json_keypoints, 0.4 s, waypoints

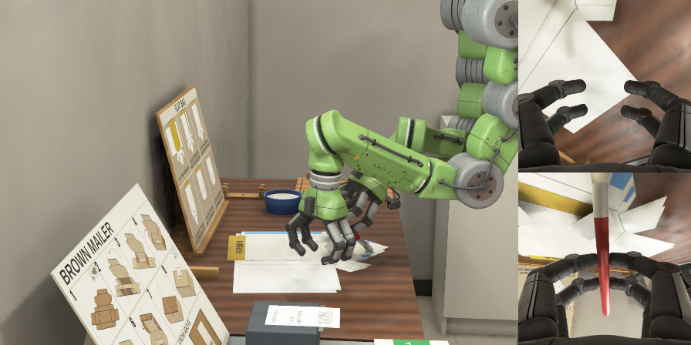R 379 119 72, 61 35 -71, -50 87 0, 8, tips 18 -13 129, 18 11 129, -18 11 131, -18 -12 130. L 409 271 51, 6 -5 -100, -78 63 -7, 44, tips 18 30 131, 18 -30 130, -18 -30 131, -18 30 130. Base. Camera 359 1881 617, 10 -97 -24, -99 -10 0
{"right": {"points": [305.7, 76.8, 157.4, 385.8, 107.0, 72.2, 371.9, 131.1, 72.2], "thumb": [18.1, -12.9, 129.2], "index": [18.4, 11.0, 129.4], "middle": [-18.4, 11.4, 130.5], "ring": [-18.4, -12.4, 130.2]}, "left": {"points": [402.2, 276.9, 170.8, 384.4, 291.4, 48.7, 434.0, 251.4, 53.5], "thumb": [18.5, 30.0, 130.5], "index": [18.4, -29.9, 130.1], "middle": [-18.4, -30.0, 130.8], "ring": [-18.4, 29.8, 130.5]}, "base": [0.0, 0.0, 0.000]}

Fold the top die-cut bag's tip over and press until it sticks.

{"right": {"points": [306.8, 89.4, 156.6, 385.3, 123.1, 71.7, 375.3, 140.5, 71.8], "thumb": [18.2, -4.1, 124.4], "index": [18.4, -3.9, 121.0], "middle": [-18.4, -4.5, 120.5], "ring": [-18.4, 4.6, 119.2]}, "left": {"points": [402.2, 276.9, 170.8, 384.1, 291.6, 48.7, 434.2, 251.2, 53.5], "thumb": [18.5, 30.0, 131.2], "index": [18.4, -30.4, 130.4], "middle": [-18.4, -30.3, 130.9], "ring": [-18.4, 30.1, 130.5]}}
